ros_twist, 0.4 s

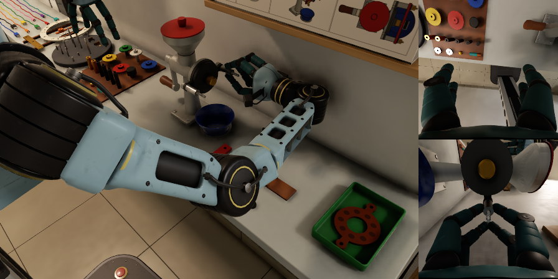R 565 -96 150, 11 99 1, 0 -1 100, 10, tips 19 -13 131, 19 14 131, -19 6 130, -19 -6 130. L 417 253 223, 0 0 -100, 0 -100 0, 112, tips 19 66 131, 19 -66 131, -19 -66 131, -19 66 131. Base. Camera -2 -539 595, 52 51 -69, 64 -76 -8

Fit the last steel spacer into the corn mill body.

right_twist: {linear: {x: 0.000, y: 0.007, z: 0.000}, angular: {x: 0.00, y: 0.00, z: 0.00}}
right_gripper: {position: 0.017}
right_thumb: {thumb_x: 0.000, thumb_y: -0.029, thumb_z: 0.007}
right_index: {index_x: 0.000, index_y: 0.039, index_z: 0.011}
right_middle: {middle_x: 0.000, middle_y: 0.033, middle_z: 0.010}
right_ring: {ring_x: 0.000, ring_y: -0.034, ring_z: 0.012}
left_twist: {linear: {x: 0.000, y: 0.000, z: 0.000}, angular: {x: 0.00, y: 0.00, z: 0.00}}
left_gripper: {position: 0.112}
left_thumb: {thumb_x: 0.000, thumb_y: 0.000, thumb_z: 0.000}
left_index: {index_x: 0.000, index_y: 0.000, index_z: 0.000}
left_middle: {middle_x: 0.000, middle_y: 0.000, middle_z: 0.000}
left_ring: {ring_x: 0.000, ring_y: 0.000, ring_z: 0.000}
cmd_vel: {linear: {x: 0.000, y: 0.000}, angular: {z: 0.000}}
